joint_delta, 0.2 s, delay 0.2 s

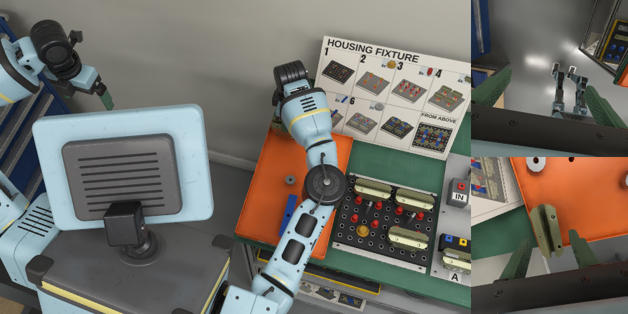R joints 121 15 -86 53 90 -96 -55, 656 -147 104, -1 0 -100, -100 -4 1, 57. L joints 8 134 51 99 135 -101 41, 414 293 361, 0 0 -100, 0 -100 0, 110. Torso joints 385. Base. Camera -37 -343 1294, 40 22 -89, 35 -93 -8

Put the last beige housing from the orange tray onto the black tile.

R488497499498492513501500 B500500500
